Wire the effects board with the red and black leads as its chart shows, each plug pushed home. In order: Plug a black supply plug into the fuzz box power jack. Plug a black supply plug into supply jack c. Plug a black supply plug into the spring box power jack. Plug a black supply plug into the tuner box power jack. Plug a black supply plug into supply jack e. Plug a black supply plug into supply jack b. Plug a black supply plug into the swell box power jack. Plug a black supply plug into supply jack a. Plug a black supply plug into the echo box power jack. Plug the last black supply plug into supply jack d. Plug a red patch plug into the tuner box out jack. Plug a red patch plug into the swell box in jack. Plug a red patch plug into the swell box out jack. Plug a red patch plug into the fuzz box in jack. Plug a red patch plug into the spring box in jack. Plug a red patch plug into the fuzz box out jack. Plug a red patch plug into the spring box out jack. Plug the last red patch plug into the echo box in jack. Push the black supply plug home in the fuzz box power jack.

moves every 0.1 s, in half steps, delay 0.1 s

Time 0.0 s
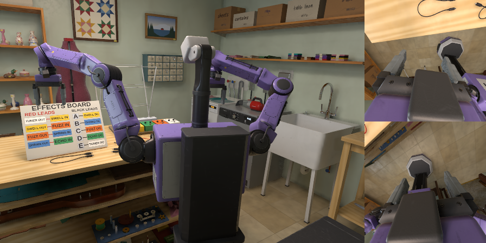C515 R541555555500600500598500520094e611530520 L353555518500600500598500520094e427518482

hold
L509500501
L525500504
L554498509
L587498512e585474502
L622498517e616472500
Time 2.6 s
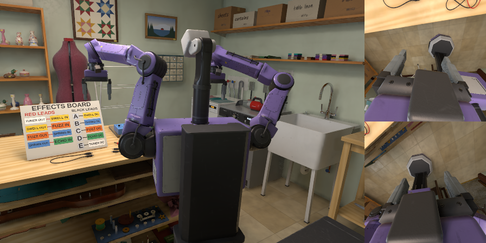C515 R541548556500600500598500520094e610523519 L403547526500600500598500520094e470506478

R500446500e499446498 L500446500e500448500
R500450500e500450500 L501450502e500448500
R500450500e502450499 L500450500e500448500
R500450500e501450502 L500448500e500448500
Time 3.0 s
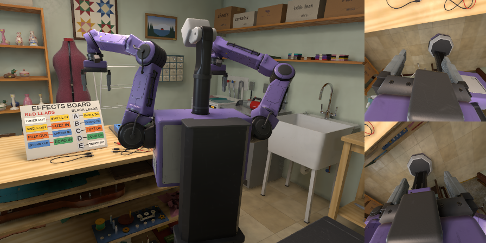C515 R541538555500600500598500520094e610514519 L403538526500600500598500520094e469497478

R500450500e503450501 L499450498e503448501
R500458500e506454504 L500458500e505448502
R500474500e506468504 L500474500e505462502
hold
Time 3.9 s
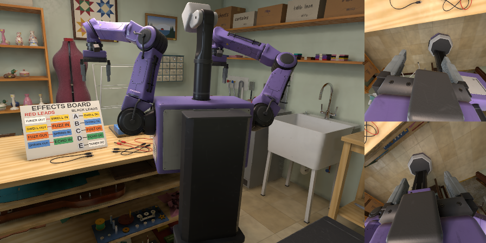C515 R541528556500600500598500520094e611503520 L403528526500600500598500520094e470486478

hold
B500500503
B501500508
B502500513
B502500518
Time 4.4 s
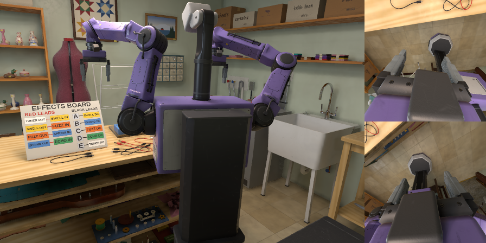C515 R540528556500600500598500521094e610503521 L402528525500600500598500521094e470486478

B502500523
B503500528
L499500498 B504500532
B504500537
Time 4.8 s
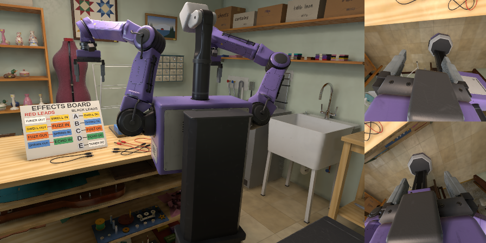C515 R533528558500600500596500527094e605503527 L397528519500600500596500527094e468486476

R498500501 L497500499 B504500542
B505500546
B506500550
B506500554
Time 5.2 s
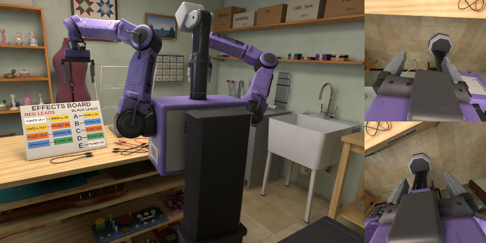C515 R520528561500600500592500538094e595503539 L390528506500600500592500538094e465486471

B506500558
B507500562
B508500565
L499500498 B508500569
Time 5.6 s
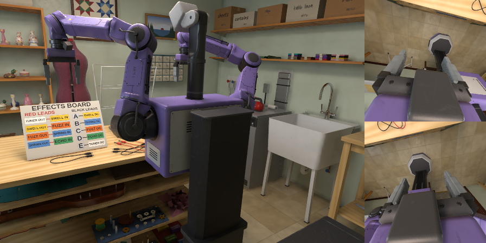C515 R501528562500600500585500553094e579503553 L382528486500600500585500553094e462486464

R497500499 B508501572
B508501575
B508501577
B509501579
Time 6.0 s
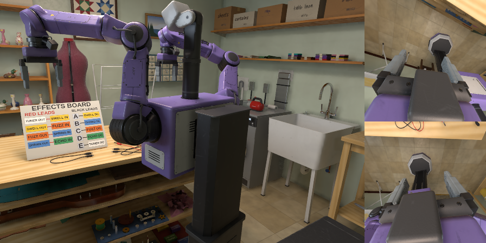C515 R477528559500600500572500569094e556503567 L377528460500600500572500569094e459486456

B509501582
B509501584
B509501586
R499498498 L501500497 B510501587
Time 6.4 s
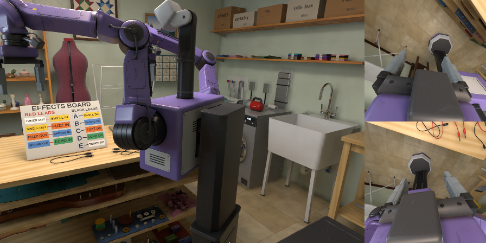C515 R452529550500600500553500585094e526503576 L378528430500600500554500584094e459486445

B510501588
B510501589
B510501590
B510501590
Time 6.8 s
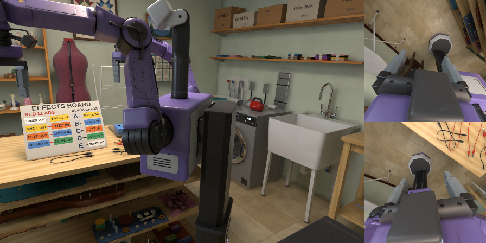C515 R427528534500600500530500595094e493503577 L387528398500600500530500595094e462486434

B510501590
B510501589
B510501589
B510501588
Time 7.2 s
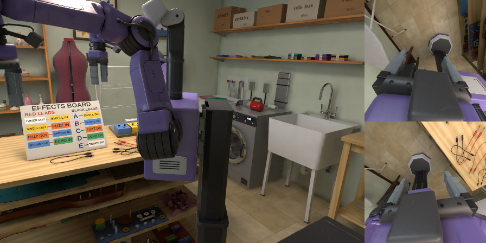C515 R408528511500600500504500600094e459503570 L404528370500600500504500600094e467486424

B509501588
B509501586
B509501584
B509501582
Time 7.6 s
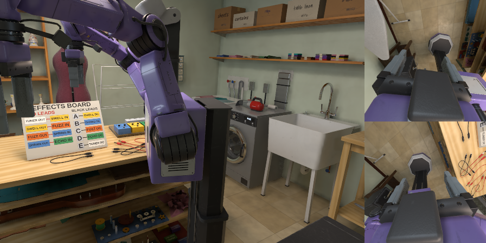C515 R395528485500600500478500598094e430503555 L427528347500600500479500598094e474486416

B509501581
B509501578
B508501575
B508501572
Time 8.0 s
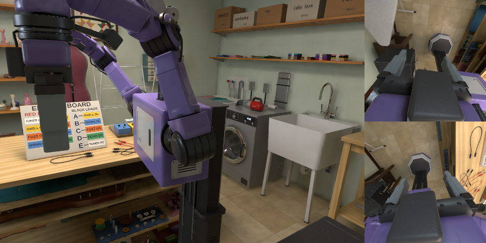C515 R390528458500600500456500590094e407503535 L453528332500600500456500590094e483486410

B508501570
R501500502 B507501567
B506501563
B506501559
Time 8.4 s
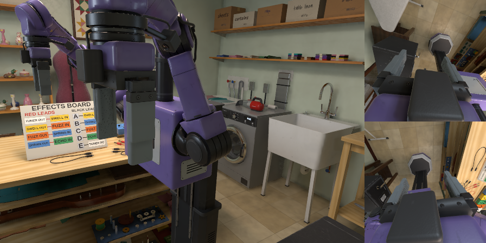C515 R390528435500600500438500579094e391503514 L478528325500600500439500579094e491486407

B506501555
L498500501 B506501551
B505501547
B505501543
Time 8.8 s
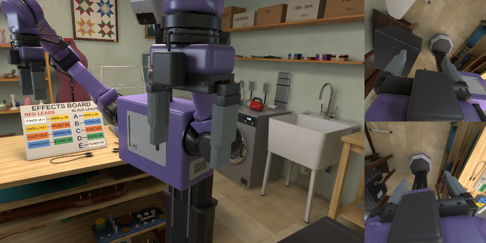C515 R394528417500600500426500568094e382503494 L499528322500600500426500568094e498486405

B504501538
B504501534
R499500503 B503501529
B502501525
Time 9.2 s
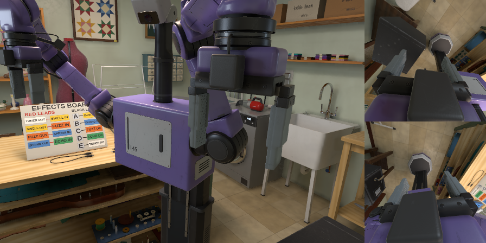C515 R398528404500600500419500559094e377503480 L513528323500600500419500559094e503486405

R499500503 L498498501 B502501519
B501501515
B501501510
L498500501
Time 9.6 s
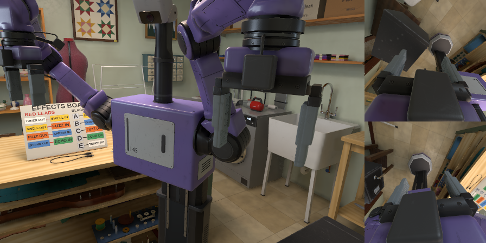C515 R401528398500600500416500554094e376503473 L521528324500600500416500554094e506486405

B498501500
B491501495
B482501492
B474501490
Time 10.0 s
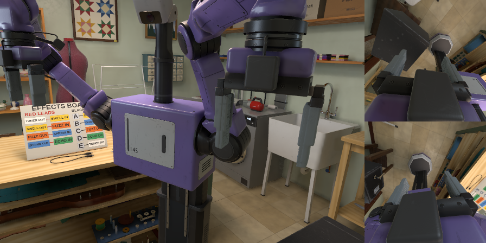C515 R401529399500600500416500554094e376503474 L521528324500600500416500554094e506486406

B466501489
B459501486
R503498503 B452501482
B446501478
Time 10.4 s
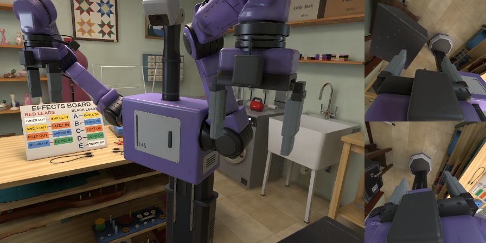C515 R406529416500600500419500559094e385503492 L521528334500600500419500559094e511486417

B441501474
R502498506 L501498504 B436501470
B432501467
B430501465
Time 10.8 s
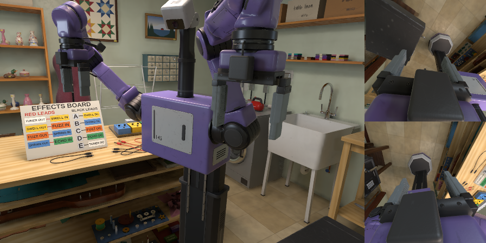C515 R416529443500600500424500566094e403503521 L524528352500600500425500566094e521486435

B428501463
B427501462
B427501460
L500500500 B428502460
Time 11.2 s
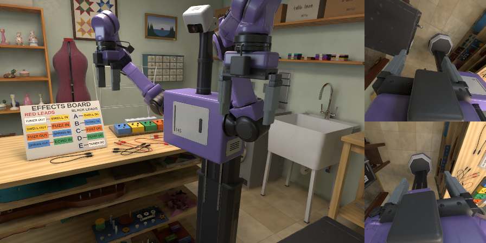C515 R433528476500600500432500573094e428503555 L530528373500600500432500573094e537486456

B430502460
R500500500 B433502463
B437501465
B441501467
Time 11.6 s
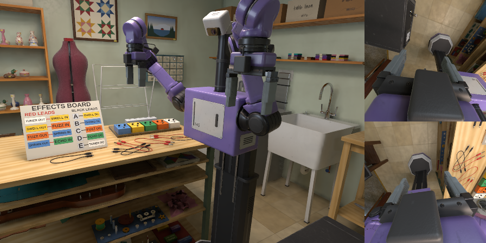C515 R453528507500600500441500581094e456503585 L537527394500600500441500581094e553486475

B447501470
B454501473
B461501478
L497502497 B468500482
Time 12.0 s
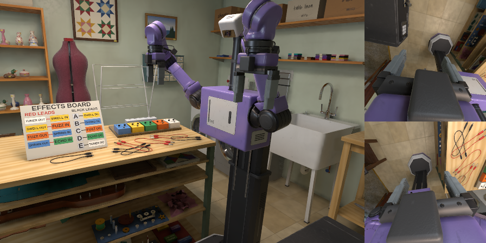C515 R471528529500600500448500585094e480503607 L545527409500600500448500585094e567486488

R496502495 L499502496 B476500487
B484500491
hold
hold
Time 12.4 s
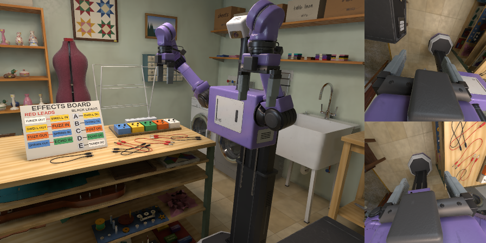C515 R480528538500600500451500587094e492503616 L549527415500600500452500587094e574486494

R494502496
hold
hold
hold
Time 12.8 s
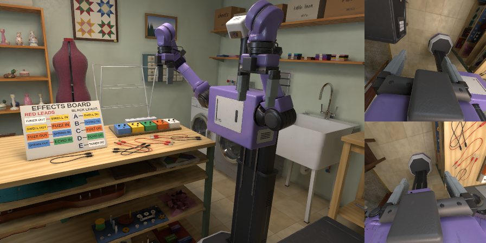C515 R479529538500600500452500587094e493503616 L548528415500600500452500588094e575486494

hold
hold
hold
hold
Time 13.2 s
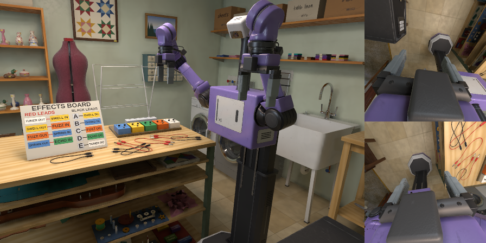C515 R479528538500600500452500588094e493503616 L549528415500600500452500588094e575486494

R500504500501500497500
R500514500504498494500
R498530501509496490500e497498491
R496546499514494487500e497496486
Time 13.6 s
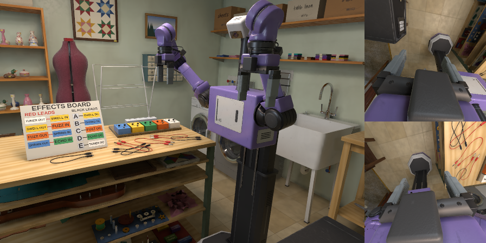C515 R479529538501600501451500587094e492503616 L549528415500600500452500588094e575486494

R496562501517492481500e495496480
R497576503521490474500e493498475
R497588510523490469500e490498472
R497598516525492464500e490498465
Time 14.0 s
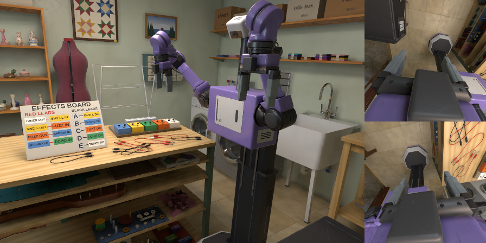C515 R479539538511599511447497585094e492503612 L549528415500600500452500588094e575486494

R500606523526494459500e489498463
R501614534525496455500e488500460
R505616545524498454500e489500457
R506616555523502450500e489500455
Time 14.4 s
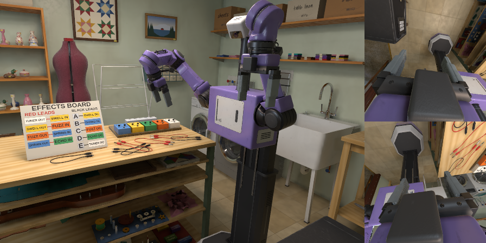C515 R478557542532591527443496582094e490502606 L549528415500600500452500588094e575486494

R508614567523508450500e489502451
R510608577519514451500e489504449
R509602586516520454500e491504448
R509592594513524457500e492506448
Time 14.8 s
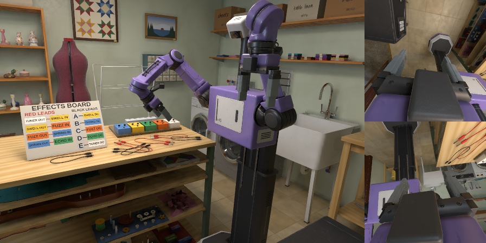C515 R479576553558573537445502584094e488503598 L549528415500600500452500588094e575486494

R508582603511530464500e494506447
R506570610507534472500e497506448
R501556614506538481500e499506448
R496542618506540492500e501506447
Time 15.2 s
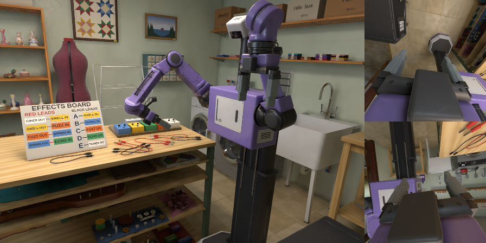C515 R481591569579554530461507592094e487504589 L549528415500600500452500588094e575486494

R493530619505540502500e503506446
R492522617505540513500e505506447
R491520613507542525500e506506451
R486520611509544539500e507508453
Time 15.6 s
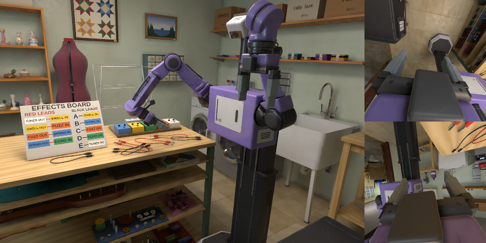C515 R479598590585552511485505599094e487505581 L548528415500600500452500588094e575486494

R477518612515544550500e506508456
R466516616520544559500e505510460
R447516622528546569500e498514469
R419522634538556578500e486522484
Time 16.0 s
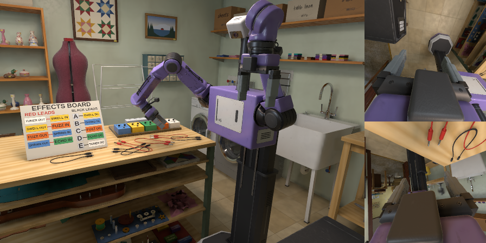C515 R475601609569572493511498599094e488507574 L549528415500600500452500588094e575486494

R396522651546566584500e476530498
R384514667550570584500e468536511
R392498677553570579500e468538517
R409478676552564571500e470534517
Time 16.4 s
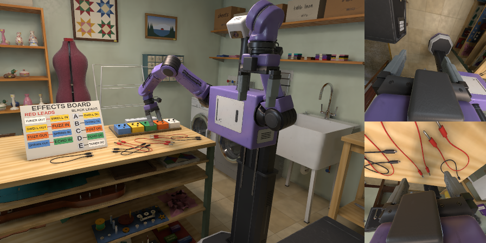C515 R459604632526596495548491587094e484511573 L549528415500600500452500588094e575486494

R431462666551558563500e474532517
R450452649546548554500e479528514
R467452626540540543500e483524512
R478456601533530533500e486520509
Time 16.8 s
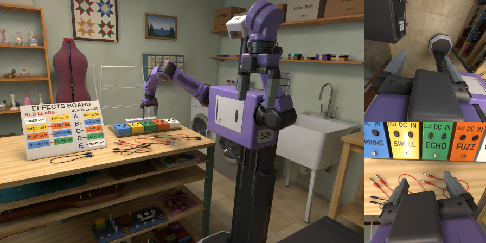C515 R445599661491597520578495562094e479517576 L549528415500600500452500588094e575486494

R487466572523522524500e490514508
R494480542513514514500
hold
R499498504
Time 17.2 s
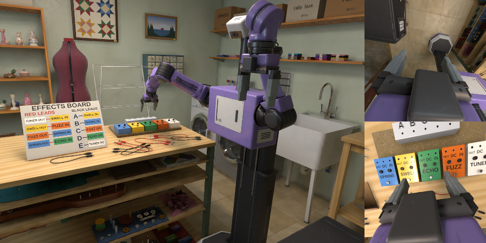C515 R442593675479591537587500550094e477519578 L549528415500600500452500588094e575486494

hold
hold
R514498497497496499497
R535492496492492496488
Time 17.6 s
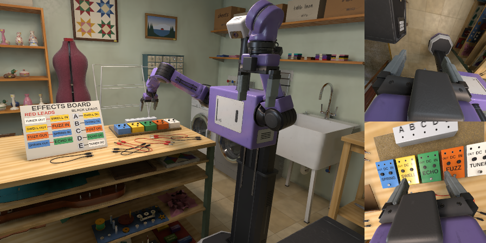C515 R442592676479590538587500549094e477519578 L549528415500600500452500588094e575486494

R569482493484484491500
R602476490478478484488e527448529
R635468487472472480500e534442537
R657462484466466476487e538442542
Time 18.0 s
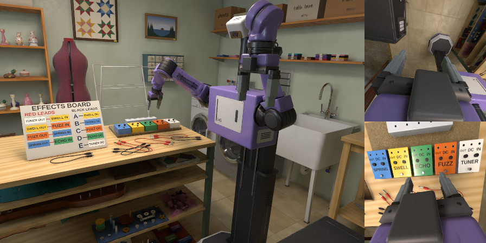C515 R454589675481594528582500557070e480513580 L548528415500600500452500588094e575486494

R672458483465464472500e537446546
R676456483465462468488e533456548
R680456482467462465500e526468546
R681458484469462464490e521478543
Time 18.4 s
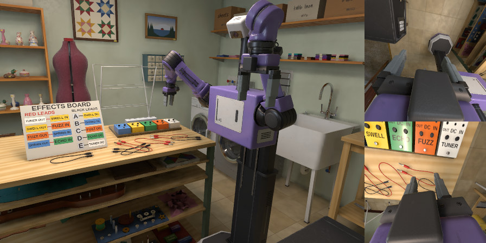C515 R483582673493600507568500573045e487504588 L549528415500600500452500588094e575485494

R681464484470462462500e511490543
R677474485474462460495e502500542
R669500488475464460500e488516544
R661530489479464459500e477530548
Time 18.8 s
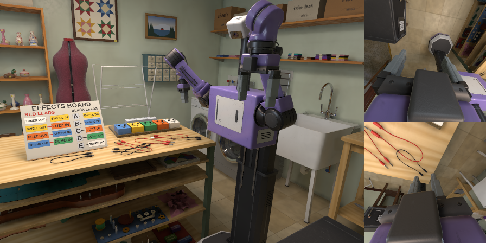C515 R513576671515599492550500587030e489501595 L549528415500600500452500588094e575486494

R652566492481464458500e467546556
R644590494483464457500e462556562
R640608496486464458500e463566570
R638614496489464457500
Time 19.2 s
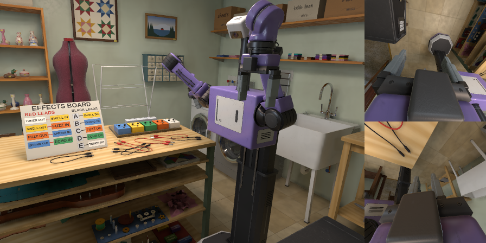C515 R538588670539591487531501595030e485507604 L549528415500600500452500588094e575486494

R638616496491464456500
R636614495494464458500
R626604497497468461500
R609590498499470466500
